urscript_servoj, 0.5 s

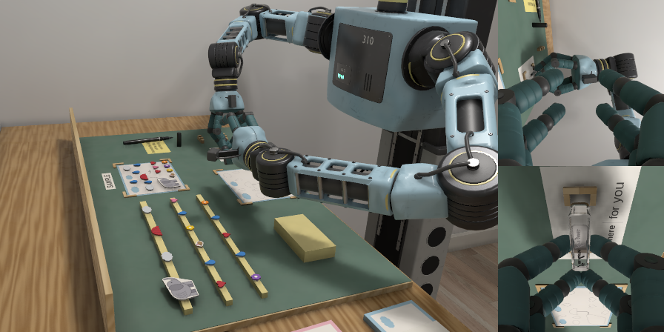R joints 97 78 -111 136 -90 67 55, 337 -205 47, 0 26 -97, -100 0 0, 10, tips 19 -13 131, 19 12 131, -19 6 130, -19 -7 131. L joints 43 53 -69 111 -21 35 -102, 400 -16 142, 1 -100 0, 0 0 100, 30, tips 19 23 131, 19 -23 131, -19 -23 131, -19 23 131. Torso joints 632. Base. Camera 737 875 451, -36 -85 -37, -93 37 5
servoj([1.6992, 1.3694, -1.9356, 2.3693, -1.5786, 1.1654, 0.9652]) # right
rq_move(233) # right
set_thumb([0.019, -0.013, 0.131]) # right
set_index([0.019, 0.012, 0.131]) # right
set_middle([-0.019, 0.006, 0.130]) # right
set_ring([-0.019, -0.007, 0.131]) # right
servoj([0.7535, 0.9195, -1.2037, 1.9414, -0.3746, 0.6115, -1.7847]) # left
rq_move(187) # left
set_thumb([0.019, 0.023, 0.131]) # left
set_index([0.019, -0.023, 0.131]) # left
set_middle([-0.019, -0.023, 0.131]) # left
set_ring([-0.019, 0.023, 0.131]) # left
set_torso([0.632])
set_base([0.000, 0.000, 0.0000])

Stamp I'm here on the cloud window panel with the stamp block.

servoj([1.7010, 1.4697, -1.8521, 2.3594, -1.3624, 1.0151, 1.1547]) # right
rq_move(255) # right
set_thumb([0.019, -0.008, 0.129]) # right
set_index([0.019, 0.003, 0.128]) # right
set_middle([-0.019, 0.000, 0.127]) # right
set_ring([-0.019, 0.000, 0.128]) # right
servoj([0.7537, 0.9195, -1.2042, 1.9428, -0.3751, 0.6098, -1.7841]) # left
rq_move(186) # left
set_index([0.019, -0.024, 0.132]) # left
set_middle([-0.019, -0.023, 0.132]) # left
set_base([0.000, 0.000, -0.0001])
